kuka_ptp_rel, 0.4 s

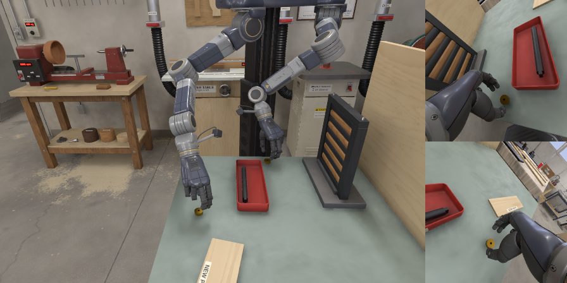R joints 99 58 -97 66 81 -38 -30, 406 -568 59, 0 0 -100, 99 -12 0, 47, tips 15 15 124, 24 78 126, 7 78 126, -10 40 66, -21 40 59. L joints -49 74 -124 64 56 -75 134, 268 -215 50, 0 0 -100, -100 -1 0, 47, tips 15 -16 124, 23 -78 125, 6 -78 125, -10 -41 66, -22 -39 59. Torso joints 691. Base. Camera 973 -790 578, -80 37 -47, 44 90 -3

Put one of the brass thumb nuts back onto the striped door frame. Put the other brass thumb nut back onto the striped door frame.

R: PTP_REL {A1 -0.89, A2 -0.75, A3 1.31, A4 -3.42, A5 1.18, A6 0.38, A7 -1.63}
R: GRIP(47.5)
